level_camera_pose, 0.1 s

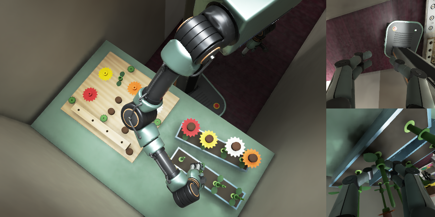R 168 1055 -6, 36 88 31, -27 -21 94, 10, tips 0 -15 146, 12 16 147, -12 10 145. L 476 1180 639, 2 100 1, -79 3 -61, 39, tips 0 29 145, 12 -28 147, -12 -28 147. Base. Camera 1168, 1 97 25, 100 -1 0
R542764249536588531473479594010t500500500i500500500m500500500 L619795410502600501421503439039t500500500i500500500m500500500 B500500500

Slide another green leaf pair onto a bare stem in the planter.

R542764249536588530473479594000t500507498i500489496 L619795410502600501421503439040t500501501
